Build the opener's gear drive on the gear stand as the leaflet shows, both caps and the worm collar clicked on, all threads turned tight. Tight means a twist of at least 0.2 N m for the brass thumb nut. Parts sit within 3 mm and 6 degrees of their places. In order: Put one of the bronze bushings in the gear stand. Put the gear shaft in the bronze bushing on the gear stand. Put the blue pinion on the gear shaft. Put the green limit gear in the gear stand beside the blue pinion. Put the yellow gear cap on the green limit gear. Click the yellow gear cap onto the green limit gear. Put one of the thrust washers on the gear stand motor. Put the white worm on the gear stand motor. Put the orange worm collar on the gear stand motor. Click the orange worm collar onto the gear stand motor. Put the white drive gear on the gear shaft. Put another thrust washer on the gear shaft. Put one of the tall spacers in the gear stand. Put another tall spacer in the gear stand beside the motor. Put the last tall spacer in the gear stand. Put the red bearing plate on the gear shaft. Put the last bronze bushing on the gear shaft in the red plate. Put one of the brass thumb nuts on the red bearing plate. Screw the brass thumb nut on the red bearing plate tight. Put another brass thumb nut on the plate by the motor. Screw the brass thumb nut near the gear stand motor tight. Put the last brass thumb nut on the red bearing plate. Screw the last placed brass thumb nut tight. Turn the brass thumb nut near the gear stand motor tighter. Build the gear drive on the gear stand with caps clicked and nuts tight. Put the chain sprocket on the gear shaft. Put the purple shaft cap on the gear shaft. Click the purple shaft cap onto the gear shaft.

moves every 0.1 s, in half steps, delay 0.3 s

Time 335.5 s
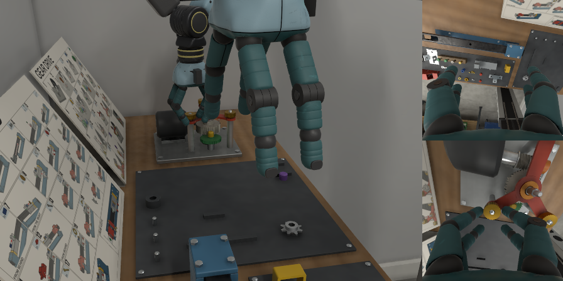C523 R487583480500600500593500537030t518477631i519523631m481523631r481477631e543493518 L508534334500600500470500595112t519566631i519434631m481434631r481566631e573490295

R503498501500502500500t500505500i500495500m500495500r500505500
R502498499500504500500
R502498499500512500500t500502500i500498500m500498500r500502500
R499498498500520500500t500504498i500494498m500496498r500505498
R496498498500542500500t500508497i500488496m500491497r500510496
R493498497500564500500t500511496i500483494m500486495r500515494
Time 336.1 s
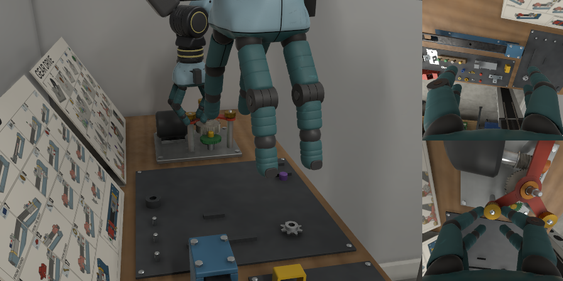C523 R486583480500600500594500535025t518480632i519521632m481519631r481481631e543493518 L508534334500600500470500595112t519566631i519434631m481434631r481566631e573490295

R487498499500598500500i500484494
R484498501500624500500t500512496i500483494m500491497r500509497
R480498506500642500500t500511497m500496499r500504499e489508491
R481498511500650500500t500510497i500485495m500499500r500501500
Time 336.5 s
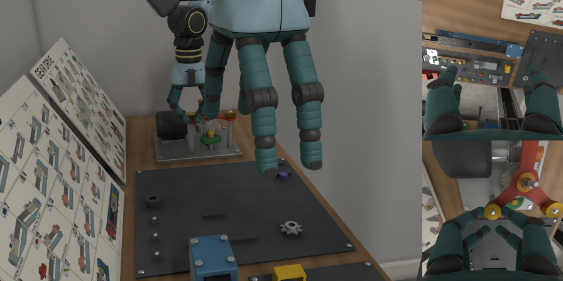C523 R485583480500600500600500493022t518481631i519519631m481508627r481493626e543494517 L508534334500600500470500595112t519566631i519434631m481434631r481566631e573490295

R484498516500652500500t501509498i500487496m500501501r500499501
R488498518500654500500t501507498i500489496m500502501r500497501
R493498522500654500500t501506499i500491497m500504502r500496502
R498498523500652500500t500504499i500493498m500505502r500494502
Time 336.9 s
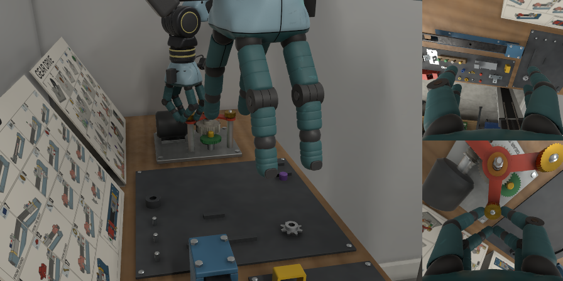C523 R481583481500600500568500427022t518481631i519519631m481508627r481493627e542495516 L508534334500600500470500595112t519566631i519434631m481434631r481566631e573490295

R504498524500652500500t500503499i500494498m500506502r500494502
R508498523500652500500i500495499m500506501r500494502
R513498520500654500500t500502499i500496499m500505501
R517498518500654500500t500504499i500492498m500501500r500500501
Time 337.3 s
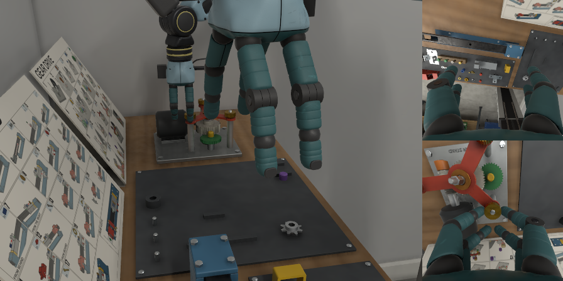C523 R480583485500600500486500401023t518481631i519520631m481512629r481488629e542495517 L508534334500600500470500595112t519566631i519434631m481434631r481566631e573490295

R522498514500654500500t500507498i500488496m500494498r500506498
R526500509500652500500t500510497i500484494m500490496r500510496
R527498504500652500500m500491497
R526498499500652500500i500486495m500496498r500504498
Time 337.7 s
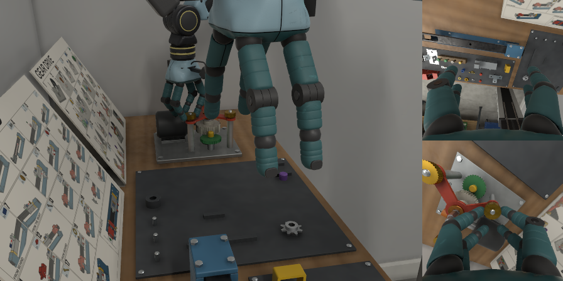C523 R482583489500600500414500449023t518480631i519520631m481515630r481486630e544493519 L508534334500600500470500595112t519566631i519434631m481434631r481566631e573490295

R527498494499654498500t500508498i500489497m500501501r500499501
R524498489499654498500t500506499i500491498m500504502r500496502
R520498484500654500500t500505499i500492498m500505502r500495502
R518498480500652500500t500504499i500493498m500506502r500494502e497496499
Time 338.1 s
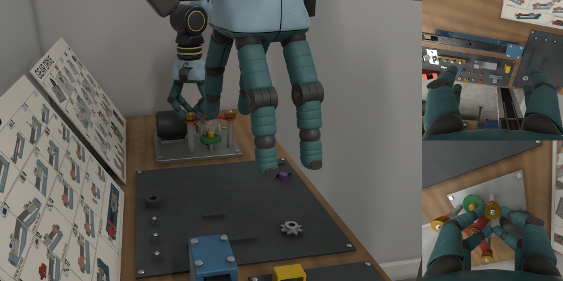C523 R487583489500600500410500544022t518481631i519519631m481508627r481493627e546491520 L508534334500600500470500595112t519566631i519434631m481434631r481566631e573490295

R514500478500652500500t501504499i500495499m500505502r500495502
R509500477500654500500t501503499m500504501r500495501
R503500476500654500500i500496499m500503501
R499498477500646500500m500503501r500497501
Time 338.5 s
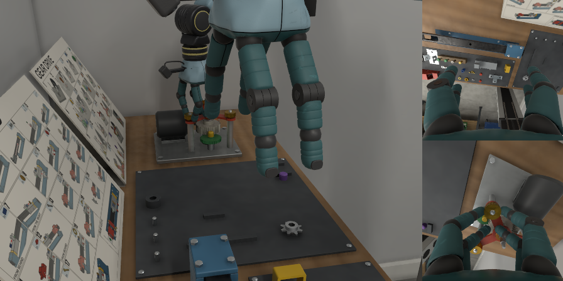C523 R489583486500600500467500594023t518480631i519520631m481513629r481487629e547490521 L508534334500600500470500595112t519566631i519434631m481434631r481566631e573490295

R499500484500604500500t500504499i500494498m500499500r500501500
R499500491t500507498i500491497m500496499r500505499
R501500497500522500500i500490497m500495498r500506498
hold
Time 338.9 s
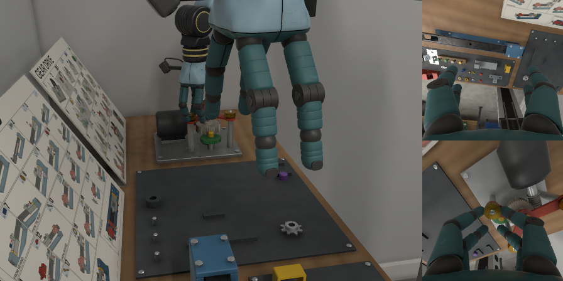C523 R489583482500600500546500589024t519480631i519520632m481516630r481484630e546493520 L508534334500600500470500595112t519566631i519434631m481434631r481566631e573490295

Rt500506499i500492498m500499500r500501500
Rt500505499i500493498m500502501r500498501
R503498501500492500500t500502499i500497499m500501500r500499500
R505498504500476500500t500500499i500499500
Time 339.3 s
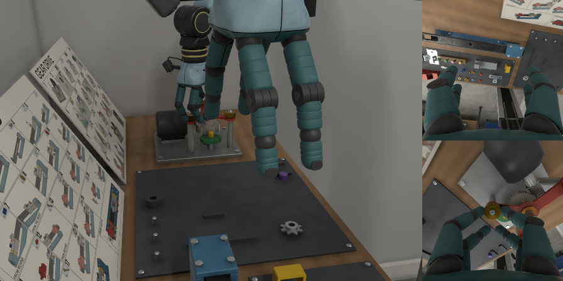C523 R489583482500600500554500584023t519481631i519519631m481512629r481489629e546493520 L508534334500600500470500595112t519566631i519434631m481434631r481566631e573490295

R506498508500446500500t500498500i500502500m500501500r500499500
R507498514500408500500t500496500i500504500m500504500r500496500
R505498518500378500500
R502498521498362501500i500502500
R497498521498356501500t500500499m500505501r500494501
